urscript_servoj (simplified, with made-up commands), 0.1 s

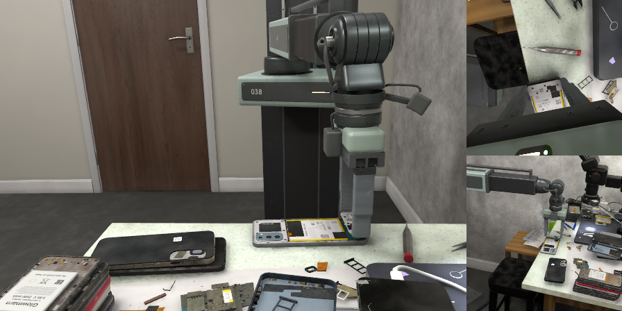R joints -25 205 0 -90 -87, 705 313 29, 0 0 -100, 93 38 0, 70. Torso joints 589. Camera 1273 392 303, -86 -42 -29, -42 91 -5
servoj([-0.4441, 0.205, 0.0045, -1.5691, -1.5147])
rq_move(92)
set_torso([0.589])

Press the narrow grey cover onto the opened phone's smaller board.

rq_move(109)
set_torso([0.580])
